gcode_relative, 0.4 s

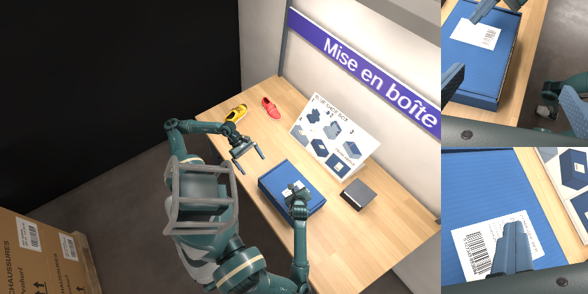R 482 -21 161, 51 59 -63, 84 -15 53, 0. L 348 155 263, 15 -78 -61, -99 -14 -6, 110. Base. Camera 27 -309 1352, 19 49 -85, 86 -50 -10

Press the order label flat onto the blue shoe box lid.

T1 G91 G1 X37.8 Y2.4 Z-34.0 A1.5 B3.4 C-3.0 S0.3
